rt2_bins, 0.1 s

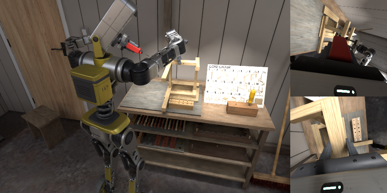R 605 -208 1085, 10 -33 -94, -96 -29 0, 44. L 531 139 1160, 43 -72 -55, 24 -49 84, 42. Base. Camera -650 -687 1620, 71 46 -53, 51 -86 -4

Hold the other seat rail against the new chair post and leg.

0 128 128 128 128 128 128 175 127 125 119 123 106 114 181 128 128 128
